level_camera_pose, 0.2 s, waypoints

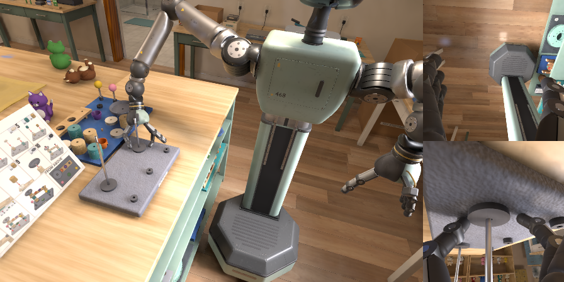R -254 723 844, 11 84 -52, 97 1 23, 63, tips 0 -42 145, 23 103 129, 0 39 146, -23 100 132. L 473 522 445, 0 100 0, -95 0 31, 126, tips 0 76 145, 23 -74 147, 0 -74 147, -23 -74 147. Base. Camera 1611, 4 63 78, 100 -7 0
R437681461511584448597501523063t500500500i500500500m500500500r500500500 L618631361500600500405500531126t500500500i500500500m500500500r500500500 B500500500

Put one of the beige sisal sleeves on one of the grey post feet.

R437681461511584448597501523062i500499501r500504497
